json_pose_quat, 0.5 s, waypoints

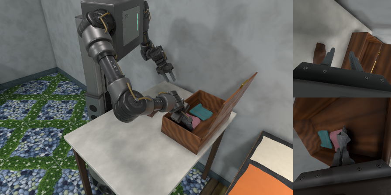R 504 -88 109, 24 56 -79, -32 -73 -61, 5. L 344 188 181, 53 10 -84, 83 -27 49, 45. Base. Camera 563 -957 822, -27 78 -57, 94 35 4
{"right": {"position": [0.504, -0.088, 0.109], "rotation": [0.314, -0.927, 0.193, -0.066], "gripper": 0.005}, "left": {"position": [0.344, 0.188, 0.181], "rotation": [0.129, 0.756, 0.592, 0.247], "gripper": 0.045}, "base": [0.000, 0.000, 0.000]}

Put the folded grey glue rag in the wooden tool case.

{"right": {"position": [0.499, -0.098, 0.099], "rotation": [0.262, -0.943, 0.197, -0.053], "gripper": 0.001}}
